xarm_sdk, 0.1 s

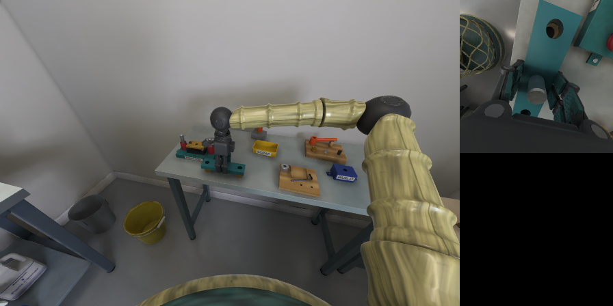R 657 -34 903, 0 0 -100, 94 -33 0, 54. Camera 137 -10 1384, 78 -8 -62, -10 -99 0
arm.set_servo_cartesian([656.9, -34.0, 902.8, -180.0, 0.0, 70.7])
arm.set_gripper_position(406)

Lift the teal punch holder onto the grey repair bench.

arm.set_servo_cartesian([656.7, -34.1, 901.7, -180.0, 0.0, 70.7])
arm.set_gripper_position(332)
